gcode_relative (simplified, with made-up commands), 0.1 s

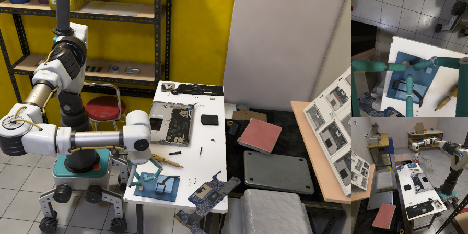R 382 -496 762, 0 0 -100, 39 92 0, 19, tips 0 -16 167, 14 8 167, -14 8 168. Camera 465 -1292 1668, 4 81 -59, 100 -2 4

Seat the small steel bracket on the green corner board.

G91 G1 X-0.1 Y-1.8 Z-0.2 A0.0 B0.0 C0.0 S19.6
